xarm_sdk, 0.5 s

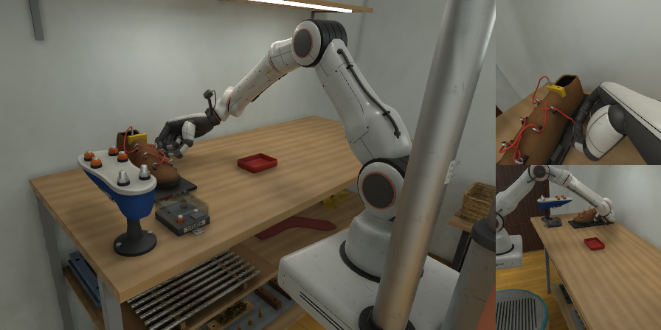R 727 210 47, -27 64 -72, 93 38 -1, 0, tips 25 55 155, 26 75 157, 9 64 90, -14 61 80, -31 59 73. Base. Camera -253 597 445, 75 -55 -37, -58 -82 4
arm.set_servo_cartesian([727.4, 209.6, 47.2, -179.5, -43.7, 112.0])
arm.set_gripper_position(0)
arm.move_thumb(24.6, 55.5, 154.5)
arm.move_index(26.4, 75.3, 156.7)
arm.move_middle(9.3, 63.7, 89.5)
arm.move_ring(-14.1, 61.0, 80.0)
arm.move_little(-31.4, 59.0, 73.0)
base.move(0.0, 0.0, 0.0)

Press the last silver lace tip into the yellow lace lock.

arm.set_servo_cartesian([738.4, 203.8, 58.5, -179.8, -34.2, 114.7])
arm.move_thumb(25.6, 63.3, 150.6)
arm.move_index(27.7, 68.4, 152.8)
arm.move_ring(-14.4, 60.5, 80.1)
arm.move_little(-31.0, 58.9, 72.9)
